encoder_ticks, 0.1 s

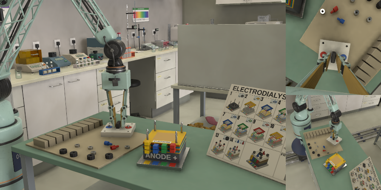R joints 0 27 121 0 32 89, 651 1 910, 0 0 -100, -100 -2 0, 27. Torso joints 36. Base. Camera 1005 -1465 1397, -15 96 -23, 99 15 -3
2048,2353,3427,2049,2411,3060,27,36,0,0,2048

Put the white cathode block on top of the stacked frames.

2048,2353,3427,2050,2412,3060,11,36,0,0,2048
